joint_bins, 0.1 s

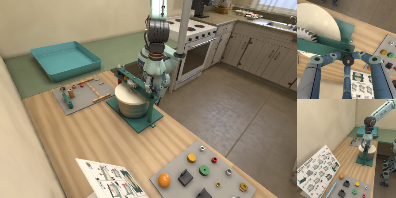R joints -46 37 78 -4 61 -30, 405 425 245, 0 1 -100, 21 98 1, 37, tips 0 -26 147, 22 13 146, -22 16 147. Torso joints 306. Base. Camera 828 818 661, -55 -53 -64, -74 67 7

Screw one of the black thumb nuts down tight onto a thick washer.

128 129 127 127 128 105 63 128 128 128 128 128 128 127 128 128 128 128 128 128
